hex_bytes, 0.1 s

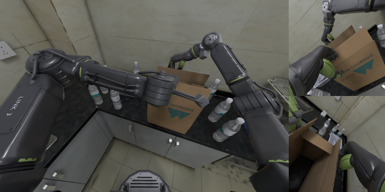R 168 310 502, -13 99 5, -90 -14 42, 0, tips 12 42 122, 21 48 125, 4 51 126, -12 50 122, -27 52 109. L 117 300 317, 15 94 32, -39 35 -85, 50, tips 15 -13 124, 21 -80 125, 5 -76 124, -12 -81 122, -27 -83 109. Base. Head 0 45. Camera 1441, 0 71 70, 100 0 0

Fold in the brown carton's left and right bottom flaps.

8027FC801800800800FF18008008008008008008008008008008008008008008007EC7C683080080080073C8008008008008008007FE7F1805800800800800800800800800800800800
